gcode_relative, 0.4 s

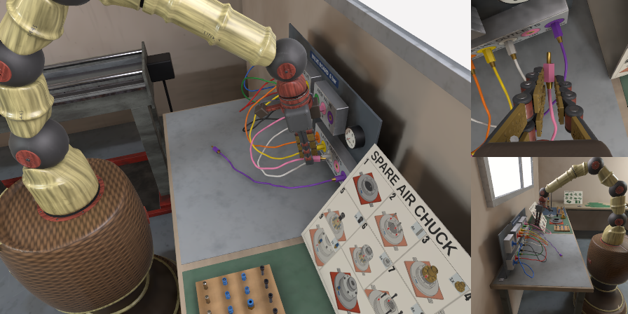R 634 -262 922, 23 -3 -97, -47 -88 -8, 12. Base. Camera 256 -801 1506, 24 71 -66, 91 -40 -9

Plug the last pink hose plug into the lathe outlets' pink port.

G91 G1 X22.6 Y1.2 Z-41.0 A0.2 B0.0 C13.9 S0.0
